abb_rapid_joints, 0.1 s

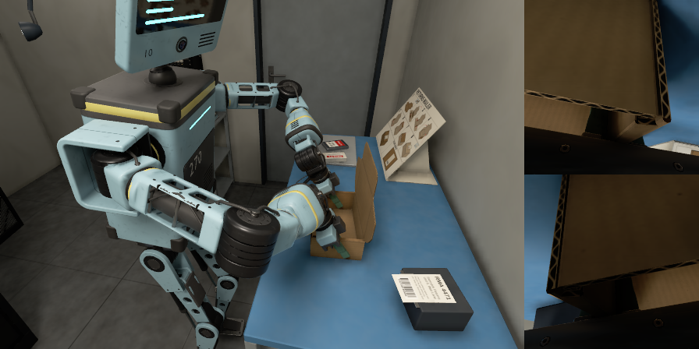R joints 92 28 -109 102 43 -66 91, 521 -113 29, 56 -1 -83, 0 100 -1, 10. L joints 95 28 -112 103 44 -64 93, 518 117 27, 55 1 -84, -1 100 0, 9. Torso joints 514. Base. Camera 408 -733 672, -16 83 -53, 99 16 -4
T_ROB_R: MoveAbsJ [92.4,27.8,-109.5,101.7,43.4,-66.1,90.8], vmax, fine, tool0;
T_ROB_R: g_MoveTo 9.5;
T_ROB_L: MoveAbsJ [94.5,28.0,-112.3,102.5,44.5,-64.4,92.6], vmax, fine, tool0;
T_ROB_L: g_MoveTo 9.5;
Set_torso [513.8];
Set_base [0.0,0.0,0.0];

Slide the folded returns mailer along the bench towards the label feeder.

T_ROB_R: MoveAbsJ [92.3,27.5,-109.5,101.5,42.6,-66.7,91.7], vmax, fine, tool0;
T_ROB_R: g_MoveTo 7.9;
T_ROB_L: MoveAbsJ [94.0,27.9,-112.6,102.0,43.1,-64.1,93.2], vmax, fine, tool0;
T_ROB_L: g_MoveTo 7.9;
Set_base [0.0,-0.1,0.0];
